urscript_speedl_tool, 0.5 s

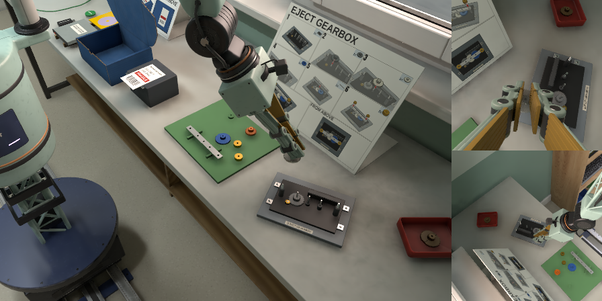R 159 640 624, 55 83 -12, -24 2 -97, 11. Camera 757, 0 72 69, 100 0 0

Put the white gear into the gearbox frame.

speedl(in_tool([0.068, 0.141, 0.070, -0.13, 0.01, 0.20]), a=5)
rq_move(244)
